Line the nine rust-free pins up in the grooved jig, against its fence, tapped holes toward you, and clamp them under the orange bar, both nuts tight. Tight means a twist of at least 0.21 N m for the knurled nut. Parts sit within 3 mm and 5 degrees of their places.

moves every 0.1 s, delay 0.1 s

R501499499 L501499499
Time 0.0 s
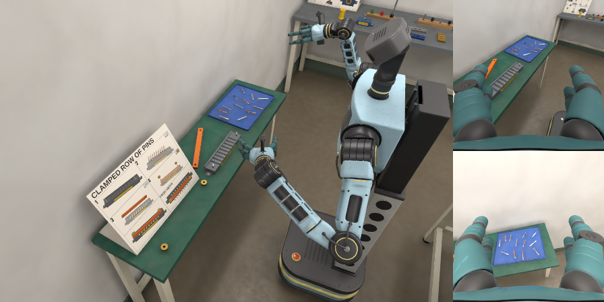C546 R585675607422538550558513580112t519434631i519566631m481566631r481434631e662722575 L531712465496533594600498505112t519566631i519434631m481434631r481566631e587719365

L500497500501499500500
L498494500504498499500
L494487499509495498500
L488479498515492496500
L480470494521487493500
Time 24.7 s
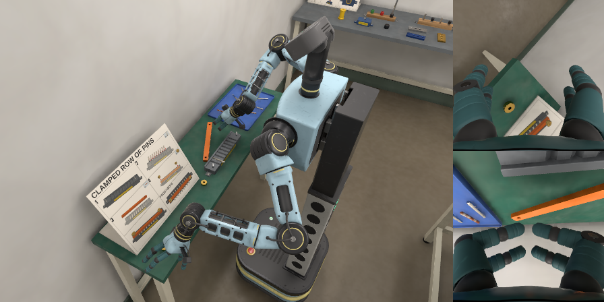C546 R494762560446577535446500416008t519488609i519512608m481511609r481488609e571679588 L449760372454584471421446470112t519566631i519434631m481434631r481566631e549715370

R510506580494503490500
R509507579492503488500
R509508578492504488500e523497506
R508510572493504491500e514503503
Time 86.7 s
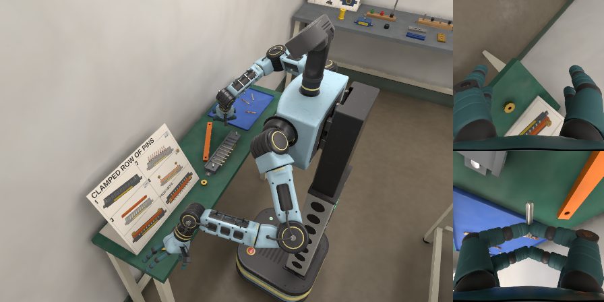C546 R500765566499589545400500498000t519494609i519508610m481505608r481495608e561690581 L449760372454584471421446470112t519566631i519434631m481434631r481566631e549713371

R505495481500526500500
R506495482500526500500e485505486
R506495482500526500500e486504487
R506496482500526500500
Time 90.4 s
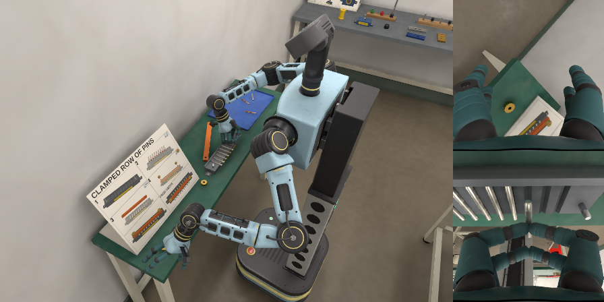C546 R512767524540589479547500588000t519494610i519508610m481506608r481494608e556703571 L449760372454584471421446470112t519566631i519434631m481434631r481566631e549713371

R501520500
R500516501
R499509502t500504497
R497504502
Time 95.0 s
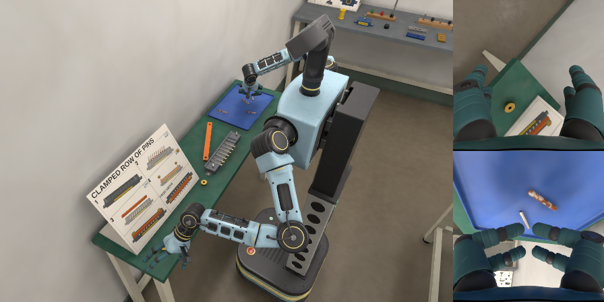C546 R538767626507589546401501512008t519488609i519512609m481512609r481488609e603683593 L450760372454584471421446470112t519566631i519434631m481434631r481566631e549713371

R508512526500486501500
R505508513500492501500
R503505505
hold
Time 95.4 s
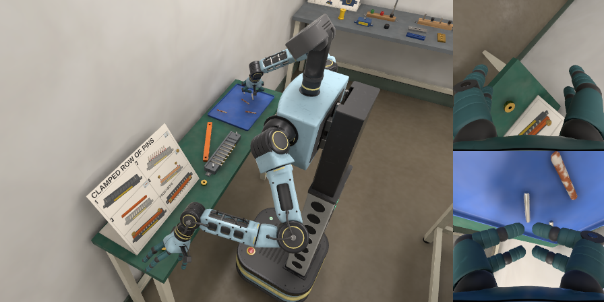C546 R540771634499589546400501497008t519488609i519512609m481512609r481488609e605683593 L450760372454584471421446470112t519566631i519434631m481434631r481566631e549713371

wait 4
R500499499
hold
hold
R500510502
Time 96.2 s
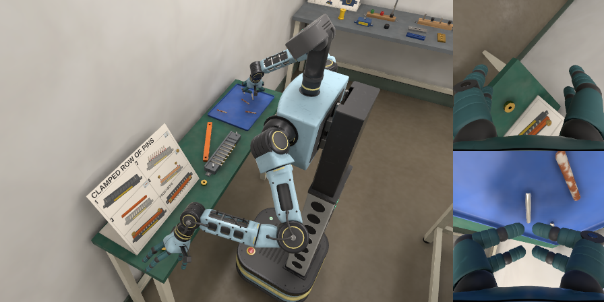C546 R540771635498589546400500496008t519488609i519512609m481512609r481488609e605683593 L450760372454584471421446470112t519566631i519434631m481434631r481566631e549713371

R500520505
R501524506500499500500
R500519504
R501511502
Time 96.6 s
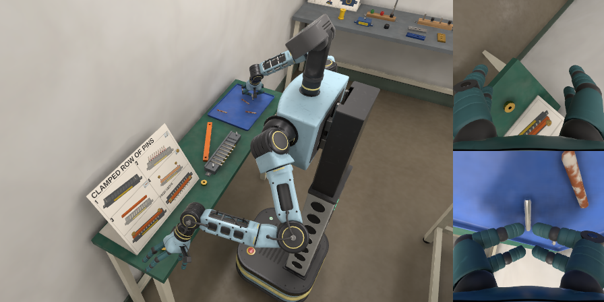C546 R540777636498589545400500495008t519488609i519512609m481512609r481488609e603685593 L449760372454584471421446470112t519566631i519434631m481434631r481566631e549713371

R501505500
hold
hold
hold
Rt500505500i500495500m500495500r500505500
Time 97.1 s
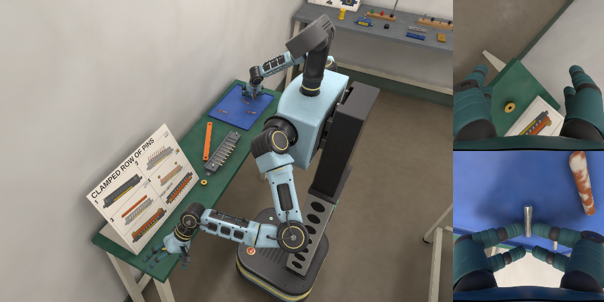C546 R540779636498589546400500495008t519488609i519512609m481512609r481488609e602686593 L450760372454584471421446470112t519566631i519434631m481434631r481566631e549713371

hold
Rt500505500i500495500
Rt500505500i500495500m500495500r500505500
Rt500501499i500498498m500499499r500501499
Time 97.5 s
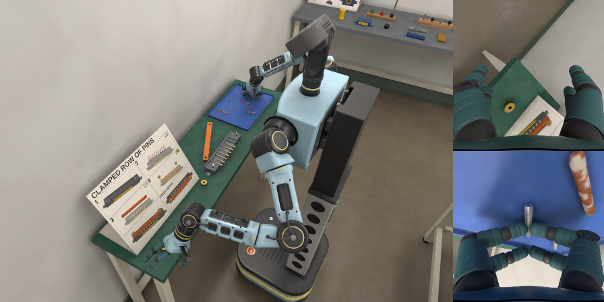C546 R540779636498589546400500495000t519493609i519508610m481507609r481493609e602686593 L450760372454584471421446470112t519566631i519434631m481434631r481566631e549713371

Rt500502498i500496497m500497498r500503498
Ri500496496r500502497
Rt500503498i500495497m500496497r500504497
R501499499t500504498r500505497
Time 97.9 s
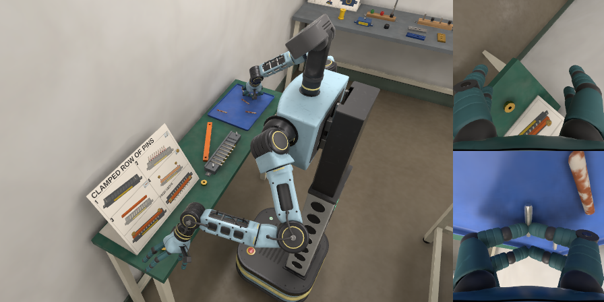C546 R540779636498589545400500495000t519493609i519508609m481507608r481494608e602686593 L450760372454584471421446470112t519566631i519434631m481434631r481566631e549713371

R501496499500501500500i500494497m500495497
R500492497500502500500
R498486491500505501500
R496483483500509500500
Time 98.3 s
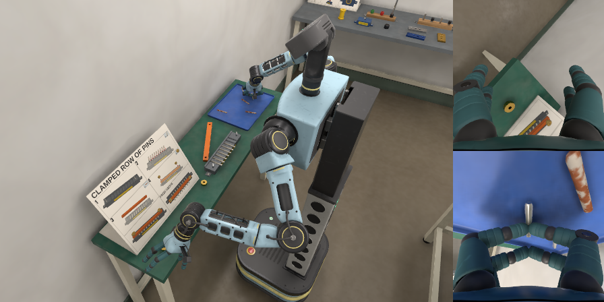C546 R540777635499589545400500497000t519493609i519508610m481506608r481494608e602686593 L449760372454584471421446470112t519566631i519434631m481434631r481566631e549713371

R494481473500515500500
R492481465500520500500t500504497i500493495m500495497r500505497
R491482460500523500500t500505497i500492494m500494496r500506496e483495501
R490484457500524500500t500506496i500491493m500493495r500507495e480498500
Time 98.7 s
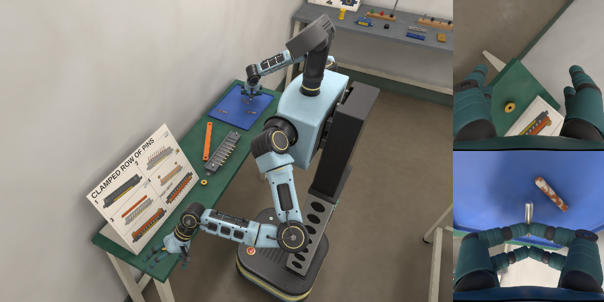C546 R538772628505589545401500512000t519493609i519508610m481506608r481494608e601685593 L450760372454584471421446470112t519566631i519434631m481434631r481566631e549713371

R490486456500525500500t500506495i500490492m500492494r500508494e477500499
R490487455500525500500t500507495i500489491m500491493r500509493e474502498
R490489455500525499500t500507494i500488490e474501498
R490490455500525499500m500491493r500509493
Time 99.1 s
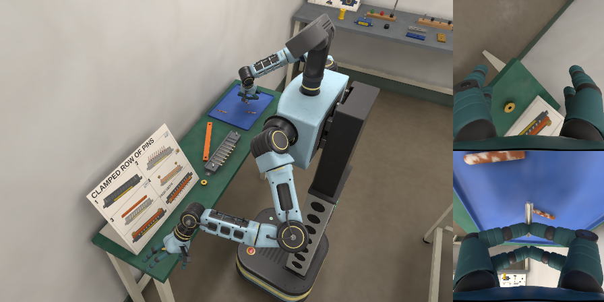C546 R535768614517589542407499538000t519493609i519508610m481506608r481495608e595684593 L449760372454584471421446470112t519566631i519434631m481434631r481566631e549713371

R490490456500525499500
R490491456500525500500
R490492456500525500500
R491493455500526500500
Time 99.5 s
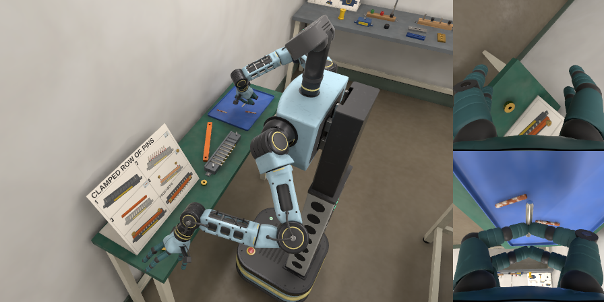C546 R531764598528589536423499564000t519493609i519508610m481506608r481495608e585686592 L449760372454584471421446470112t519566631i519434631m481434631r481566631e549714371

R491493456499525499500
R491493456499525500500
R490494456499525500500
R491495456500525500500
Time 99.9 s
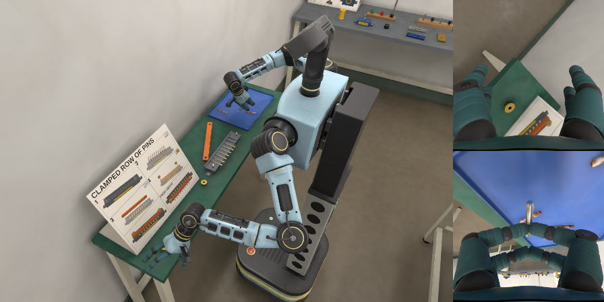C546 R528762584537589526443500582000t519493609i519508610m481506608r481495608e577689589 L449760372454584471421446470112t519566631i519434631m481434631r481566631e549714371

R491496456500525500500e477506489
R491496457500525500500
R491497457499525500500
R491497457499525500500
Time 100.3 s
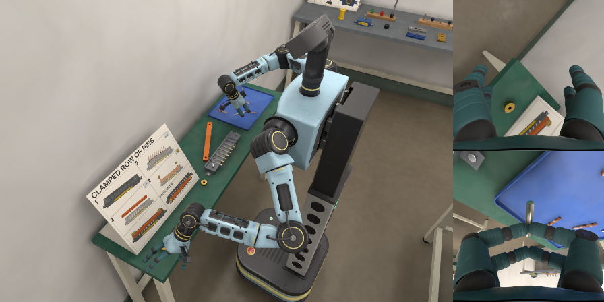C546 R524761570543589515468499595000t519493609i519508610m481506608r481495608e570691586 L449760372454584471421446470112t519566631i519434631m481434631r481566631e549713371

R491498456499525500500
R491498456500525500500
R491499457500525500500
R491500457500525500500
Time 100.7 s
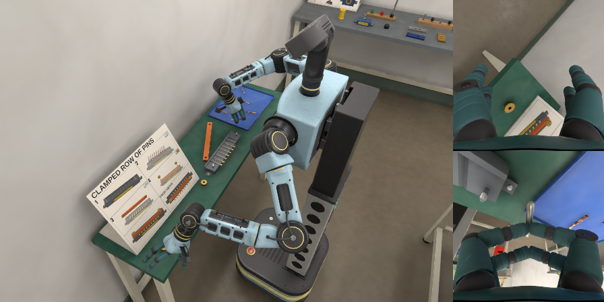C546 R521761558545589505491499600000t519493609i519508610m481506608r481495608e566693583 L449760372454584471421446470112t519566631i519434631m481434631r481566631e549713371

R492501457499525500500t500506496i500488489e488508489
R492503457499525500500
R492504457499525501500
R492506457500525501500
